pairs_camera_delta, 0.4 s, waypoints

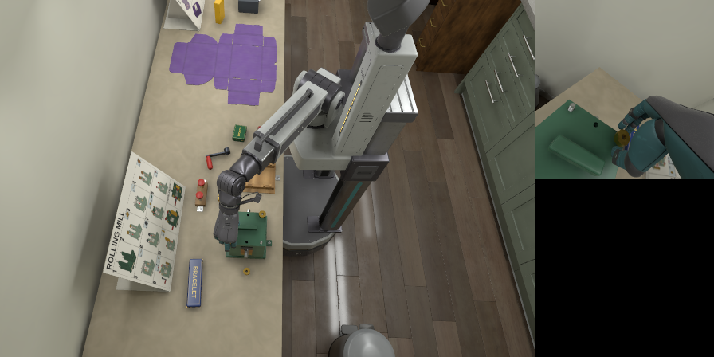R -120 205 1233, -6 45 89, -11 88 -46, 29, tips 15 26 121, 24 70 123, 7 70 123, -8 31 77, -18 32 69. Base. Camera 1370, 6 -47 -88

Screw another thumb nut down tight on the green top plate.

position x=-1 y=+0 z=-2 rotation rx=+1.3 ry=-16.3 rz=-31.8 grip=-10 thumb thumb_x=-1 thumb_y=+7 thumb_z=+1 index index_x=+0 index_y=-6 index_z=+0 middle middle_x=-1 middle_y=-3 middle_z=+0 ring ring_x=+0 ring_y=+0 ring_z=+0 little little_x=+0 little_y=+0 little_z=+2 | base forward=+0 left=+0 turn_left=+0.0
